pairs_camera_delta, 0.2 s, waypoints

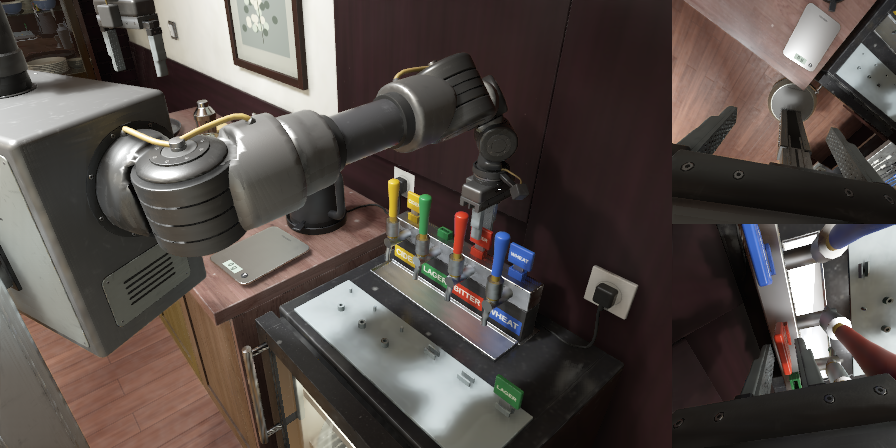R 312 13 1013, 4 85 53, -80 35 -49, 27. L -376 -301 910, 4 85 53, 86 23 -45, 110. Base. Camera 766, -4 -85 -53

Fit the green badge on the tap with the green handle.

R: position x=-1 y=-25 z=-16 rotation rx=-0.2 ry=+0.0 rz=+0.0 | L: position x=-1 y=+0 z=-1 | base forward=+0 left=+0 turn_left=+0.0
